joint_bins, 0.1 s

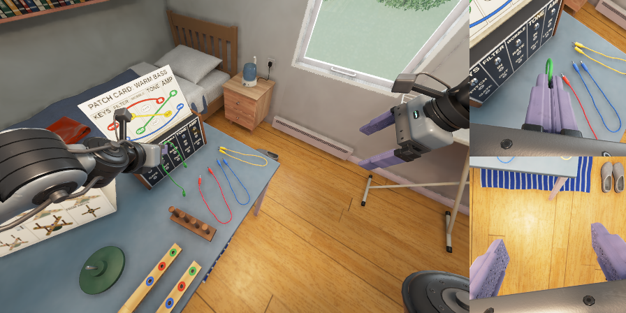R joints 46 132 -17 132 -69 43 -95, 289 -435 384, 33 12 -93, 63 -76 13, 94. L joints 117 29 -106 104 -47 -8 -48, 597 5 304, 57 -42 -71, -59 -81 0, 3. Torso joints 683. Base. Camera 224 -36 687, 51 -29 -81, -49 -87 0

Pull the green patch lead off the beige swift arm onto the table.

128 128 128 128 128 128 128 255 128 128 128 128 128 128 128 0 128 128 128 128
